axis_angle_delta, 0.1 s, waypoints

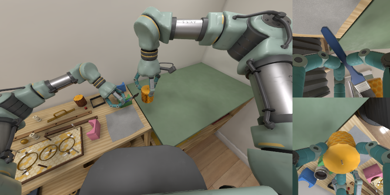R 457 -38 251, 0 0 -100, -63 78 0, 56, tips 0 -34 146, 30 18 147, -35 20 146. L 474 99 134, -26 -63 -73, 96 -27 -11, 7, tips 0 18 133, 8 -6 131, -3 -6 132. Base. Head -4 45. Camera 108 -4 549, 70 -5 -71, -6 -100 0

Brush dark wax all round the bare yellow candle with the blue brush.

right position: 0.1 0.0 0.1; rotation: 0.01 0.01 1.00 9.9; gripper: 4.1; thumb: 0.1 1.5 -0.4; index: -2.1 -1.2 -0.8; middle: 2.2 -1.2 -0.8
left position: -0.4 -1.6 1.7; rotation: -0.29 0.24 -0.92 0.5; gripper: 0.0; thumb: 0.0 -1.2 -0.7; index: -1.0 0.7 -0.9; middle: 1.0 1.0 -1.1
base: 0.0 0.0 0.0
head: 0.7 -0.1
